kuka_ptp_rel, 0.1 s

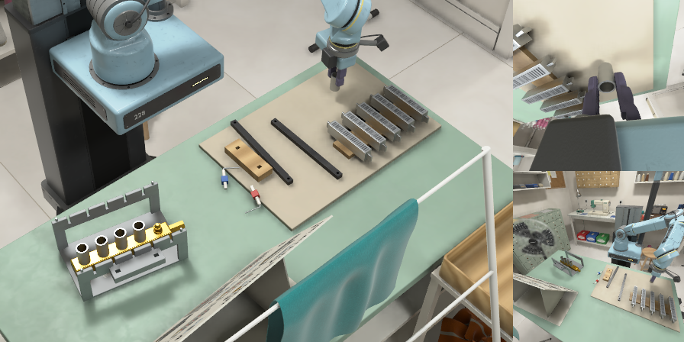R joints -77 61 -77 100 37 88 60, 492 285 75, 0 1 -100, -98 21 0, 21. Torso joints 517. Camera 1408 -803 1369, -48 45 -75, 66 75 3

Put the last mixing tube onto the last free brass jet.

PTP_REL {A1 1.91, A2 -1.21, A3 0.17, A4 1.95, A5 -0.11, A6 -1.51, A7 -2.65}
GRIP(0.3)
